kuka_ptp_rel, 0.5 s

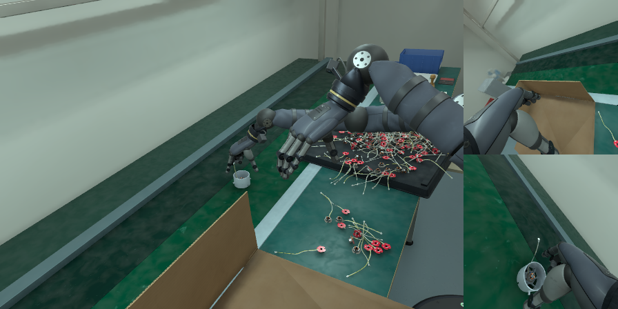R joints 63 53 -43 48 60 -59 3, 667 -576 66, 0 0 -100, 96 -26 0, 66, tips 15 -8 124, 15 101 125, 6 44 71, -10 41 63, -21 39 56. L joints 109 0 -71 61 65 -97 56, 618 -53 377, 0 0 -100, -100 0 0, 96, tips 15 12 123, 21 -106 124, 4 -106 125, -13 -107 122, -28 -104 102. Torso joints 572. Camera 870 547 765, -13 -87 -48, -97 20 -9

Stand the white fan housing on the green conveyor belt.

R: PTP_REL {A1 -0.73, A2 9.32, A3 2.41, A4 20.14, A5 0.61, A6 -11.08, A7 10.24}
R: SET_middle({middle_x 0.0, middle_y -0.5, middle_z 0.9})
R: SET_ring({ring_x 0.1, ring_y -0.9, ring_z 2.4})
R: SET_little({little_x 0.2, little_y -0.6, little_z 2.9})
L: PTP_REL {A1 -0.01, A2 -0.12, A3 -0.03, A4 -0.28, A5 -0.02, A6 0.08, A7 -0.13}
